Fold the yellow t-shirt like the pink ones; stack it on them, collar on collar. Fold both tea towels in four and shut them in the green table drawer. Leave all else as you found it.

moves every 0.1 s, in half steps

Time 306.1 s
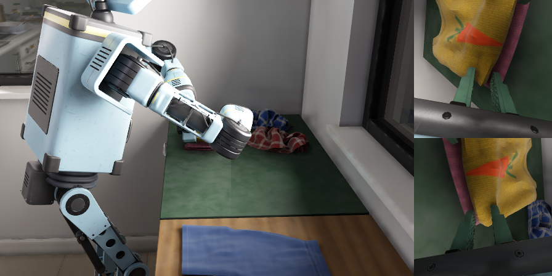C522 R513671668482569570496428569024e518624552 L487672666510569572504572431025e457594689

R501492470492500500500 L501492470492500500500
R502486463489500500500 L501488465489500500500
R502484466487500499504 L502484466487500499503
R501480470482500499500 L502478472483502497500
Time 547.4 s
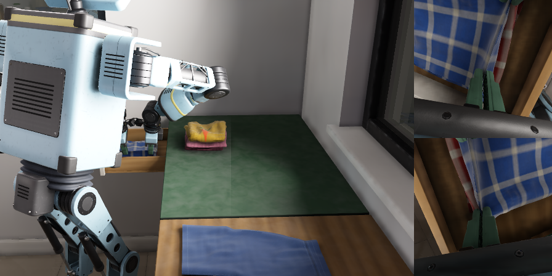C522 R441697687487593533493466594002e508606638 L415697685508593535506534406004e362616719

R500522489 L501522490
hold
R500500500
hold
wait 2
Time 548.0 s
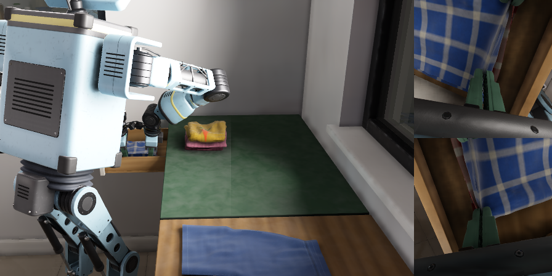C522 R441698686487593533493466594002e507609637 L415699684508593535506534406004e362618718

R500500500500500500518 L499500501500500500516
hold
L500500500
hold
hold
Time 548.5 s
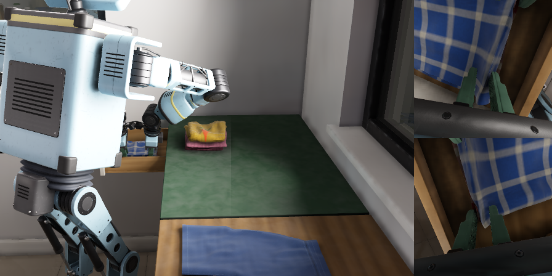C522 R441698686487593533493466594020e507609637 L415699684508593535506534406020e362618718

hold
hold
R500474492e508480500 L500476489e509488503
R501450482e518464495 L501450479e514478505
R503440477 L504438476e516476507
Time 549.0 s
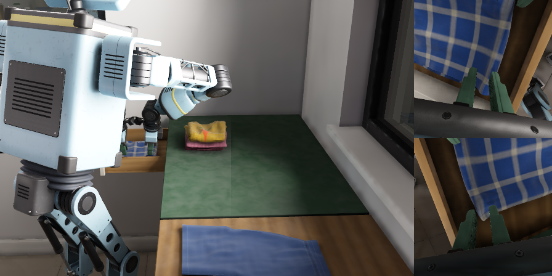C522 R441691683487593533493466594020e509605636 L415692682508593535506534406020e364616719

R503444477 L501442479e513480507
R503440483499504501500 L497444489499500499500
R504438484499508501500 L493444499496500496500
R507442482496512501500 L482448510493502496500
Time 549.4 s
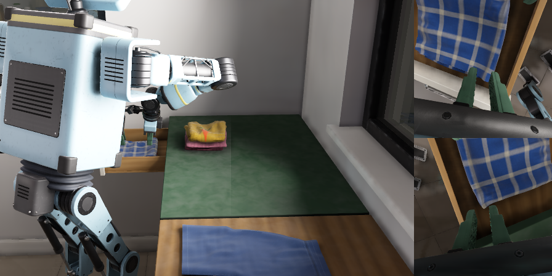C522 R442679679488594533498466594020e514597634 L414680680510594532507532405020e364611721

R511444483496514501500 L475450520491502494500
R514444486496514501500 L468456525491502494500
R517444486497514503500 L462462527491502494500
R518444484496516504500e518462479 L459472530490500493500e420462520
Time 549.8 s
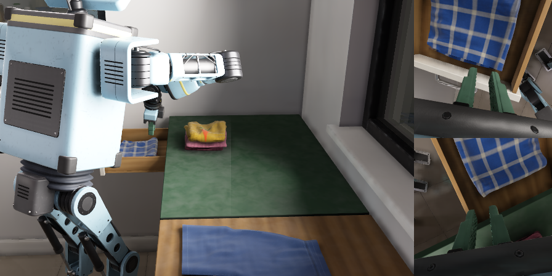C522 R445666676490594532509469595020e518591630 L407671685514595526507525403020e350603727

R520444483496520504500e521460476 L461480532489500492500
R521444481494524509500 L459486536489502492500
R521446481496524513500 L458490537487502490500
R522450480496524513500 L457492539487502490500
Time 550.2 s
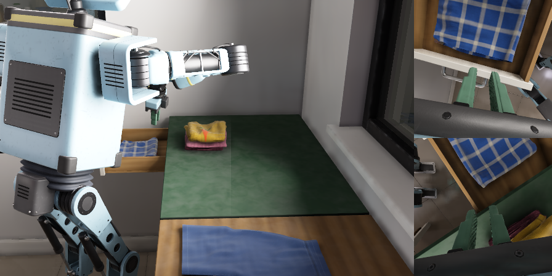C522 R450654672488594531527473592020e523583623 L398668693521596517507516402020e328596728

R524452481495524511500 L458492540487500490500
R527454484496522510500 L457494542489500492500
R525460485496520510500 L461498540490502493500
R515478490497512506500 L476500524493500496500
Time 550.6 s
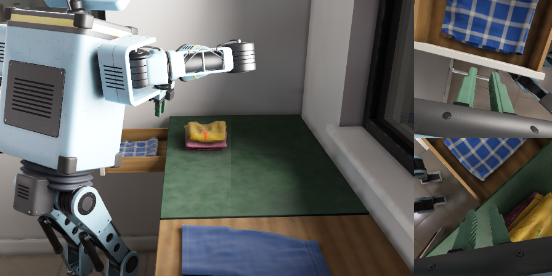C522 R455645668486594530543479588020e527579613 L389667702527596509507508401020e307592723

L492500509
R500500500 L499500501500500500500
hold
hold
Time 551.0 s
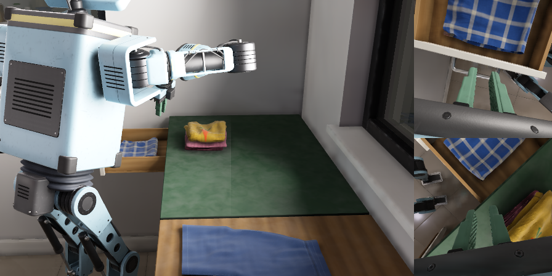C522 R455645668486594530543479588020e528578612 L389667702527596509507507400020e304591722

R500500500 L482512505497500497496
L462526510497500494492
L454534513496500493500
L456538511496500493497
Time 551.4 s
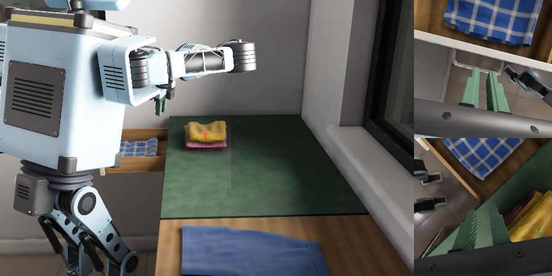C522 R455645668486594530543479588020e528578612 L381673704531595506507504400008e295592717

L461540509496500493500
L465544508496500493500e467500476
L469548506497500494500
L473550505499500496492
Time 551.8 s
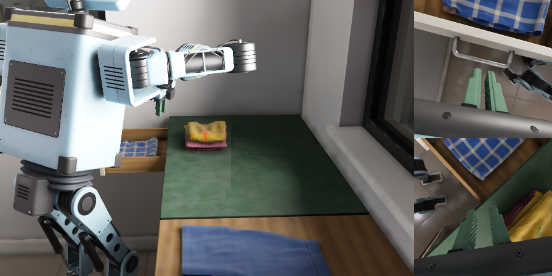C522 R455645668486594530543479588020e528579612 L374683706535594503507501400001e288593711

L476552502499500496500
L480550500499500496500
L489532500
hold
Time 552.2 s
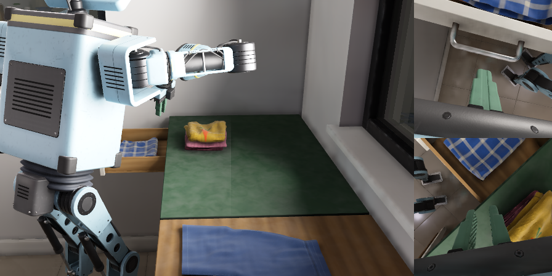C522 R455645668486594530543479588020e528579612 L371691706537593503507500400000e287595710

hold
hold
hold
L500522500
L501546501
